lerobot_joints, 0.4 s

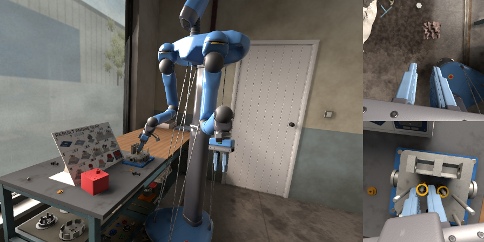R joints -23 -32 116 -21 -74 69, 281 -213 95, 29 -25 -93, -67 -74 -1, 17. L joints 51 -8 125 -1 -107 144, 286 471 227, 10 14 -98, 26 -96 -11, 24. Torso joints 836. Base. Camera 873 841 527, -67 -72 -17, -74 67 8
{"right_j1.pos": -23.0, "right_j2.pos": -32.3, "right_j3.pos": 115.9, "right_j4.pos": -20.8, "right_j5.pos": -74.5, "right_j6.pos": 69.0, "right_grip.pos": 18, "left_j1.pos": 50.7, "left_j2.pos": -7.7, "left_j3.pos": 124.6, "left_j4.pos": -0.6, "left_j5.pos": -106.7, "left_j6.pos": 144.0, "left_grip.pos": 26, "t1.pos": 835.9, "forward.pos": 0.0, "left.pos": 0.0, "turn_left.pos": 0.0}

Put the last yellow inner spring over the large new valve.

{"right_j1.pos": -23.0, "right_j2.pos": -32.1, "right_j3.pos": 114.7, "right_j4.pos": -20.9, "right_j5.pos": -73.5, "right_j6.pos": 69.3, "right_grip.pos": 1, "left_j1.pos": 50.8, "left_j2.pos": -7.7, "left_j3.pos": 124.6, "left_j4.pos": -0.6, "left_j5.pos": -106.7, "left_j6.pos": 143.9, "left_grip.pos": 26, "t1.pos": 835.9, "forward.pos": 0.0, "left.pos": 0.0, "turn_left.pos": 0.0}
